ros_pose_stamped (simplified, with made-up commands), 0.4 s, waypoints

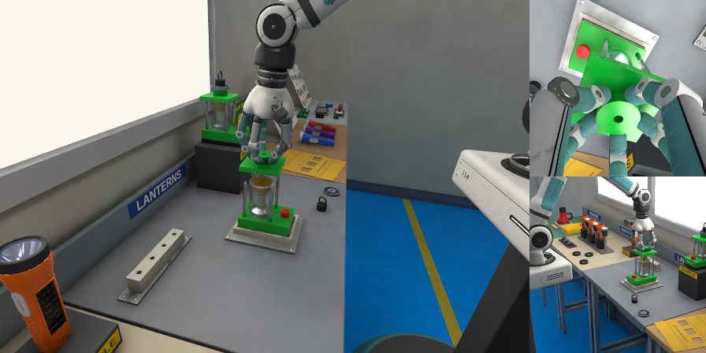R 584 -42 199, 6 -3 -100, 82 -56 7, 37, tips 0 -24 147, 24 -8 147, 15 21 146, -16 23 147, -24 -7 146. Camera 492 548 428, 13 -89 -43, -98 -17 5
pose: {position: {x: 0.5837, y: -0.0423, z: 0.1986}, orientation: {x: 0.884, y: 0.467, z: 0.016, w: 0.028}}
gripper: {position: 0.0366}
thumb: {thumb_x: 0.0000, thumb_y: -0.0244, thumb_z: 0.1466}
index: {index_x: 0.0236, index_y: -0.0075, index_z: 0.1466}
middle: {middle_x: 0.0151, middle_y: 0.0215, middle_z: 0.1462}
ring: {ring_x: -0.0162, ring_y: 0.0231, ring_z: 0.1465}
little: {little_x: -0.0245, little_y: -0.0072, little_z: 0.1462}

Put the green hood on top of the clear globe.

pose: {position: {x: 0.5856, y: -0.0411, z: 0.1947}, orientation: {x: 0.884, y: 0.467, z: 0.016, w: 0.028}}
gripper: {position: 0.0215}
thumb: {thumb_x: 0.0000, thumb_y: -0.0177, thumb_z: 0.1439}
index: {index_x: 0.0156, index_y: -0.0048, index_z: 0.1429}
middle: {middle_x: 0.0106, middle_y: 0.0149, middle_z: 0.1428}
ring: {ring_x: -0.0111, ring_y: 0.0149, ring_z: 0.1427}
little: {little_x: -0.0168, little_y: -0.0054, little_z: 0.1429}
